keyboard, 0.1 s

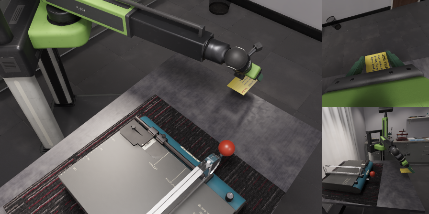R 352 833 853, 45 74 50, 74 0 -67, 76. Camera 909, -1 77 63, 100 1 0

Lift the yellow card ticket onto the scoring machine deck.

> d1 r9 x2
